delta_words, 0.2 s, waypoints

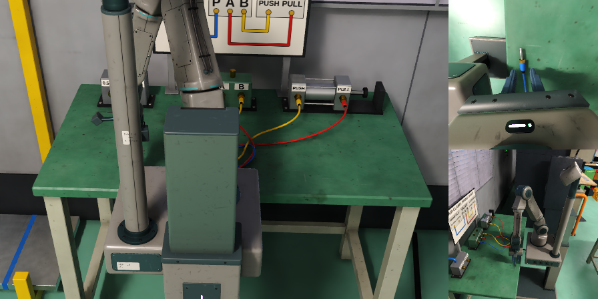R -232 945 1257, 1 100 0, -13 0 99, 28. Base. Camera 1008, 1 58 81, 100 -2 0

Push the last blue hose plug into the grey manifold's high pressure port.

R left 2 down 27 near 3 tipaway 0 B500500500
